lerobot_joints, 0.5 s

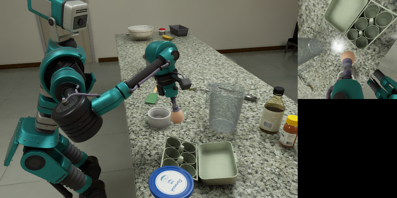R joints 135 94 -86 105 -97 102 76, 351 -437 133, 23 -16 -96, -90 -40 -15, 0. Torso joints 408. Camera 69 -1001 496, 29 84 -46, 94 -34 -2
{"j1.pos": 135.3, "j2.pos": 93.6, "j3.pos": -86.4, "j4.pos": 105.3, "j5.pos": -96.8, "j6.pos": 102.3, "j7.pos": 76.1, "grip.pos": 0, "t1.pos": 408.3}

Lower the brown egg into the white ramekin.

{"j1.pos": 131.0, "j2.pos": 83.2, "j3.pos": -84.6, "j4.pos": 118.6, "j5.pos": -92.0, "j6.pos": 102.2, "j7.pos": 97.5, "grip.pos": 0, "t1.pos": 408.3}
